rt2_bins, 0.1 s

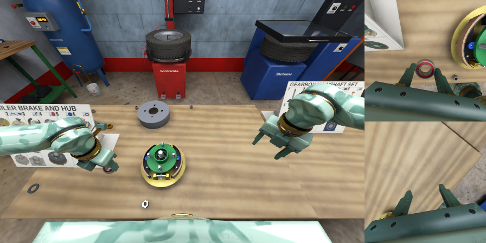R 337 -301 188, -1 0 -100, -72 -69 0, 68. L 299 276 126, 0 1 -100, -28 -96 -1, 48. Base. Head 0 50. Camera 132 0 582, 64 0 -77, 0 -100 0

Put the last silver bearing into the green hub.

0 128 128 128 128 128 128 98 133 111 134 128 128 128 166 128 128 128 128 128
